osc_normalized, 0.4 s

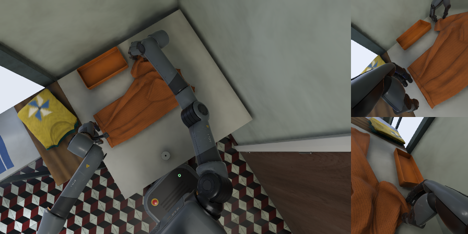R 713 -433 798, -1 -1 -100, 81 58 -1, 28, tips 17 25 124, 26 69 124, 6 69 125, -15 69 121. L 567 -33 882, -31 7 -95, -91 28 32, 44, tips 17 -17 124, 26 -77 125, 6 -77 125, -15 -77 121. Base. Camera 269 -220 2049, 9 -9 -99, -73 -69 0

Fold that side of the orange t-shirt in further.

[0.003, 0.000, -0.031, 0.000, 0.000, 0.000, 0.41, 0.000, 0.000, 0.000, 0.000, -0.003, 0.007, 0.000, 0.000, 0.000, 0.000, 0.000, 0.000, 0.000, 0.000, 0.000, 0.000, 0.000, 0.000, 0.08, 0.000, 0.000, 0.000, 0.000, 0.000, 0.000, 0.000, 0.000, 0.000, 0.000, 0.000, 0.000, 0.000, 0.000, 0.000]
